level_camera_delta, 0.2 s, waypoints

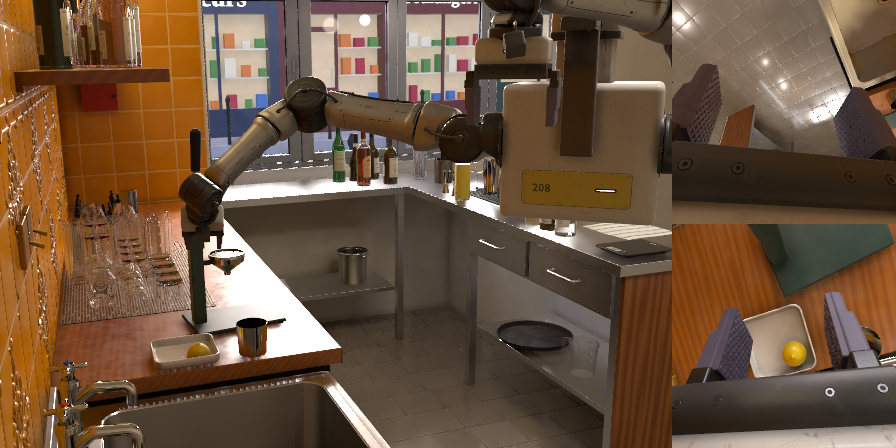R -323 415 1689, -12 76 64, 99 2 16, 60. L 239 80 1006, 0 100 0, -92 0 40, 94. Camera 684, 0 22 98, 100 2 0

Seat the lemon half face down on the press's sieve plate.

R501564467478500496500 L500500500500500500500
